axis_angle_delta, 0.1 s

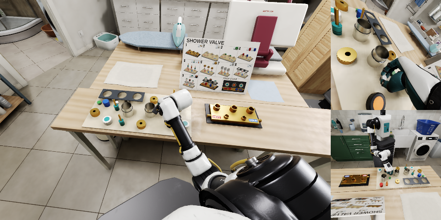R 481 -266 34, 0 0 -100, 100 0 0, 9, tips 15 35 124, 24 59 126, 7 59 125, -10 40 61, -21 39 55. Base. Camera 80 -41 630, 54 -32 -78, -48 -88 2

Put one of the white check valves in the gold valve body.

position: 0.0 0.0 0.1; gripper: 0.0; thumb: 0.1 1.5 -0.5; index: -0.2 -0.9 -0.3; middle: 0.0 -0.7 -0.3; ring: 0.0 0.1 -0.3; little: 0.0 0.1 -0.2
base: 0.0 0.0 0.0
